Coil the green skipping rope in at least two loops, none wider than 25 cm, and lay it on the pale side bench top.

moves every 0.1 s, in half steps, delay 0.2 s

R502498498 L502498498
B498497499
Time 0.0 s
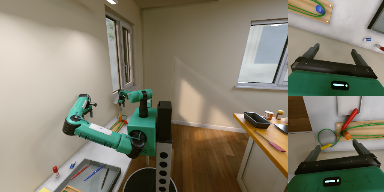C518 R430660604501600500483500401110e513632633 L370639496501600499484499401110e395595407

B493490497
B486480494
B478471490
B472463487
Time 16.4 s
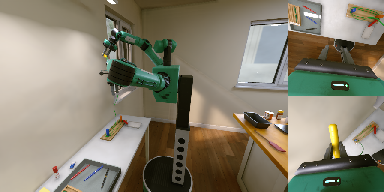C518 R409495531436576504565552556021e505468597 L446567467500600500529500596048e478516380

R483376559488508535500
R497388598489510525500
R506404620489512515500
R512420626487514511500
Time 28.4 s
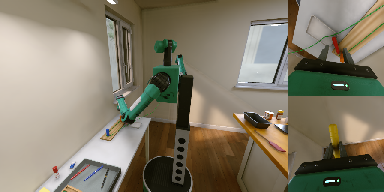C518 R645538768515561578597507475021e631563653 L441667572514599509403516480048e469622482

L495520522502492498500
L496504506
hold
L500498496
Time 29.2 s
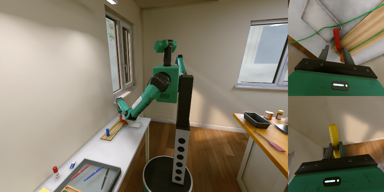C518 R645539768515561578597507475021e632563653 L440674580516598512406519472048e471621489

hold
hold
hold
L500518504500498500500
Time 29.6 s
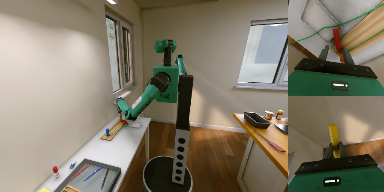C518 R645538768515561578597507475021e632563653 L439674579516598512406519472048e471621489

L500542508500496498500
L500552508500494496500
L498554506500492498500
L500554504
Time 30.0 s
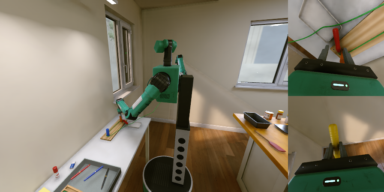C518 R645539768515561578597507475021e631563653 L439680581517598512407520470048e473621492

L504554502500496500500
L506548504
L506538504
L504522500
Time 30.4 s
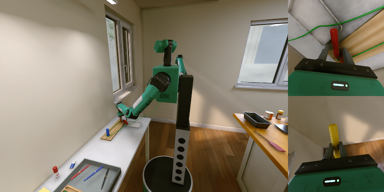C518 R645538768515561578597507475021e631563653 L439692582518598512408521466048e475621496

L502506498502500500500
hold
hold
L504506498500500498460
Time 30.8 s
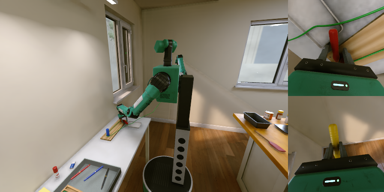C518 R645538768515561578597508475021e631563653 L440695583517598513408521466047e475621497

L504506498500500498460
L504504498502502498460
hold
hold
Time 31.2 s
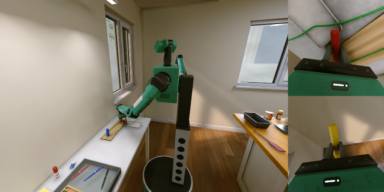C518 R645539769515561578597507475021e631563653 L439696583518598512408521466022e475621497

hold
hold
hold
R502498500 L504472502500502502500
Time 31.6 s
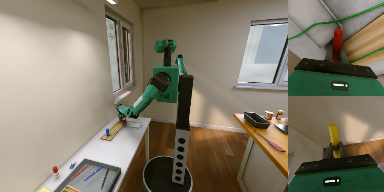C518 R645538768515561578597507475021e631563653 L439696583518598512408521467022e475621497

R502500504 L502438504500504504500
L494406502500506506500
L486388493500510508500
L471378473499516512500e467486474
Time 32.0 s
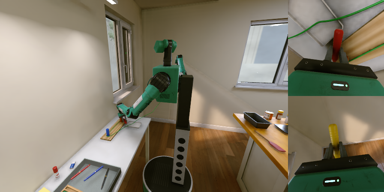C518 R645539770515561578597507475021e631563654 L439684583515598512407518468022e473621494

L456374454497520516500
L445378439495524518500
L440386427495526518500
L438390419495524516500
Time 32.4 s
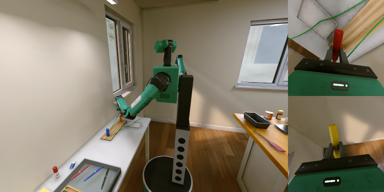C518 R645539769515561578597508475021e631563654 L432662577507599509403508479022e464617486

L438394415495524516500
L440394411495524514500
L443398409495522514500
L445400405497518512500e450442424
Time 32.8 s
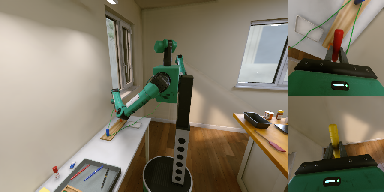C518 R645539769515561578597507475021e631563654 L419639560495600506400495498021e453609472

L447402400498516510500e452436414
L451404396498516510500e455424406
L453406394498516510500e463420402
L453406394500514510500e469410397
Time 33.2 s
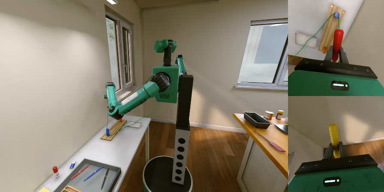C518 R645539769515561578597507475021e631563654 L407618540487599505402487511021e443595453

L457410394500514508500e479404395
L462414388498512508500e491404396
R502498498 L470422379496510506500e507414396
L478432373496508504500e521434401
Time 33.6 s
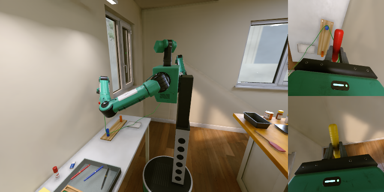C518 R645539769515561578597507475021e631563654 L398599517480598506405480522021e439576429

L486438369494506504500e531434400
L493448362492502504500e541442402
L501456360490500502500e548458412
L505460360490498500500e554468417
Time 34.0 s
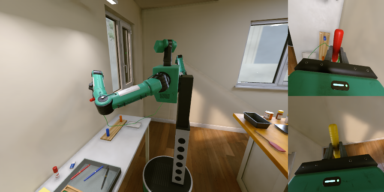C518 R645539769515561578597507475021e631563654 L393585490477597503407477528021e446561407

R498498498 L505460358490498500500e558470423
R474504503498500500500 L505462358490498500500e562470427
R448512511 L505464358488498503500
R425518518496502498500 L505466358488498503500
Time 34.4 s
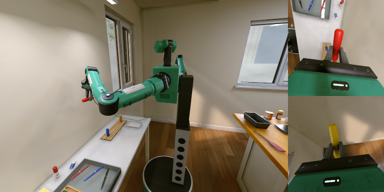C518 R644539770515561578597508475021e630563654 L394576460476597496407478529021e460555389

R413522520e477500521 L505468358488498501500
R405524523496500500500e473500521 L505472354488498501500
R405524523496500500500e473496521 L507478353486498501500
R405524523496500500500e473488523 L507484353484498501500
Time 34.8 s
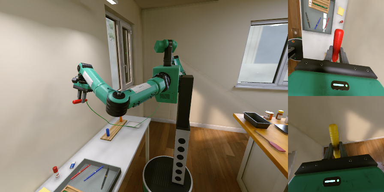C518 R627544774517563576596506474021e626563658 L395569429475596488407480530021e475549376

R405522523496500498500e471482525 L507490353482496501500
R405524523494500498500e465480528 L507494351480496501500
R405524521e463480530 L507498353480498499500
R403524523496500500500e461476528 L507498353480498499500
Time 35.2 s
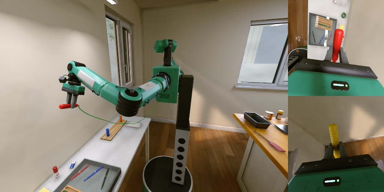C518 R606550779518565574596504473021e620560663 L397566398476594476406484530021e489545369

R405524523496502500500e457474528 L509498353480496501500
R405524523496502500500 L509498351478496501500
R405524523496500500500 L507498353478498501500
R403524523496500498500 L507498353480498501500
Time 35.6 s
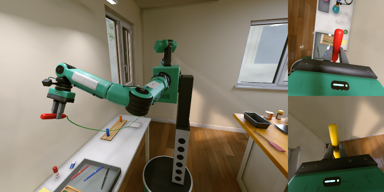C518 R585556785519567572596503472021e610554669 L398566367477590462405489531021e499543365

R405524523496500498500 L507500353480496501500
R411522520496500500500 L505500354478496501500
R421520518496500500500 L505498356478498501500
R435516515 L507496359480498501500
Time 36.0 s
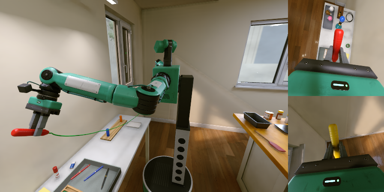C518 R564562790520569569596501472021e597546675 L400566335479583449405494530021e503541364

R452510510 L508498367482498501500
R476504503500500500500 L506498388484498501500
L505498408486498501500
R504498500 L503498430488498501500
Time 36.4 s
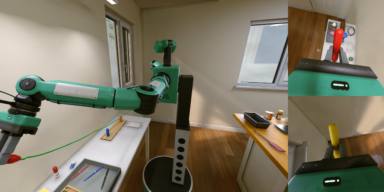C518 R550565793520570568596500471021e588543678 L402566303480575437404499529021e500542365

L502498452490500502500
L501498476494500502500
L502498492
hold
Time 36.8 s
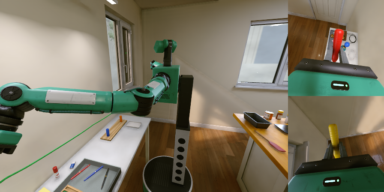C518 R550565793520571568596500471021e587543678 L402566292480571433404500528021e497543366

hold
hold
hold
hold
